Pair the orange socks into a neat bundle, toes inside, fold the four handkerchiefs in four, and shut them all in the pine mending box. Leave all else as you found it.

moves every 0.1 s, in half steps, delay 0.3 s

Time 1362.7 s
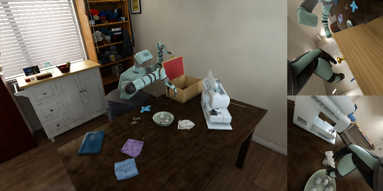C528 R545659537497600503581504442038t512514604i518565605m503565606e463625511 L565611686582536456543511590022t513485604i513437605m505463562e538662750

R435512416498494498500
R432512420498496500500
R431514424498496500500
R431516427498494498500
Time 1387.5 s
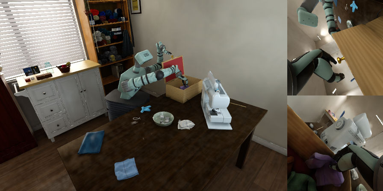C528 R591677611511598487564482425000t513532605i518545604m502544605e522629578 L565611686582536457542511590022t513485604i513437605m505463562e538662750

R489514506507498505500
R488514508507498507500
R488512510509500508500
R488512512511500508500
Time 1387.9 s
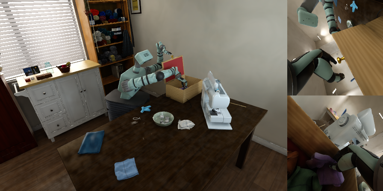C528 R590682613509599489564486424000t513532605i518545604m502544605e523631577 L565611686582536457542511590022t513485604i513437605m505463562e538662750

R486510511511498508500
R486510511509498508500
R486510511509500508500
R485510513511500508500
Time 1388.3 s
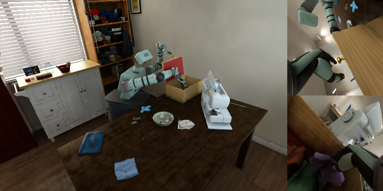C528 R588686615503600496565495424000t513532605i518545604m502544605e524633577 L565611686582536457542511590022t513485604i513437605m505463562e538662750

R485510513512498511500
R486512511510498510500
R486510511511500508500
R485510513511500508500
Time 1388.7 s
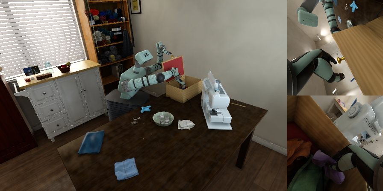C528 R585689619497600503566504425000t513532605i518545604m502544605e524635576 L565611686582536457542511590022t513485604i513437605m505463562e538662750

R485510513510498510500
R485508513510498510500
R486508511510500510500
R486508511511500508500
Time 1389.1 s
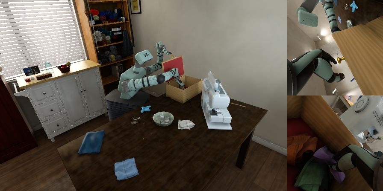C528 R582692622490599511566515426000t513532605i518545604m502544605e524637575 L565611686582536457542511590022t513485604i513437605m505463562e538662750

R485508513511498508500
R486508511511498508500
R486508511511500508500
R486508511508498510500
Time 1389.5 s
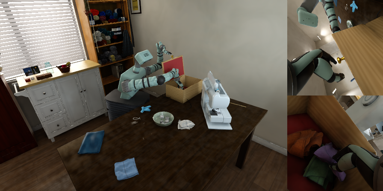C528 R579695625482597519565526428000t513532605i518545604m502543605e525640575 L565611686582536457542511590022t513485604i513437605m505463562e538662750

R486508511508498510500
R486506511509498508500
R488506512509498506500
R488506512509498508500
